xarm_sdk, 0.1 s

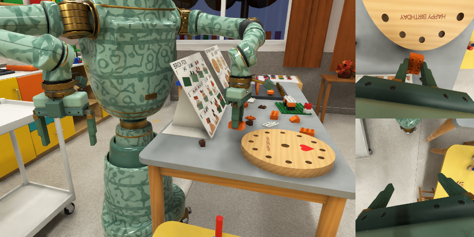R 334 -388 851, -1 0 -100, 68 74 0, 110. L 515 82 821, 0 0 -100, 27 -96 0, 30. Base. Camera 924 -548 1110, -70 63 -35, 67 74 -1
right.set_servo_cartesian([334.1, -387.8, 851.4, -179.9, -0.5, 137.4])
right.set_gripper_position(850)
left.set_servo_cartesian([515.5, 82.4, 821.1, 179.9, -0.2, 15.6])
left.set_gripper_position(234)
base.move(0.0, 0.0, 0.0)

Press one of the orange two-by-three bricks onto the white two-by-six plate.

right.set_servo_cartesian([334.0, -387.8, 851.4, -179.8, -0.4, 137.4])
left.set_servo_cartesian([527.1, 135.8, 823.4, 180.3, 0.2, 7.1])
left.set_gripper_position(0)
base.move(0.0, 0.1, 0.0)
